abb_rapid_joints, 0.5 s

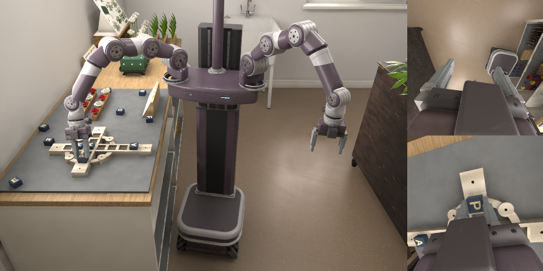R joints 43 60 10 71 35 35 -80, 502 -493 70, 33 14 -93, 18 -98 -8, 35. L joints 43 42 9 87 0 43 -43, 398 503 160, 0 0 -100, 0 -100 0, 94. Torso joints 821. Base. Camera 1552 224 932, -82 -15 -55, -18 98 0
T_ROB_R: MoveAbsJ [42.5,59.5,10.5,70.8,35.1,35.0,-80.2], vmax, fine, tool0;
T_ROB_R: g_MoveTo 34.7;
T_ROB_L: MoveAbsJ [43.1,41.7,8.5,86.6,0.0,43.2,-43.1], vmax, fine, tool0;
T_ROB_L: g_MoveTo 94.0;
Set_torso [821.4];
Set_base [0.0,0.0,0.0];

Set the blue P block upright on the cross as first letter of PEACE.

T_ROB_R: MoveAbsJ [39.4,60.3,9.9,71.7,24.9,29.9,-70.3], vmax, fine, tool0;
T_ROB_R: g_MoveTo 24.8;
T_ROB_L: MoveAbsJ [43.0,41.6,8.5,86.7,0.0,43.2,-43.0], vmax, fine, tool0;
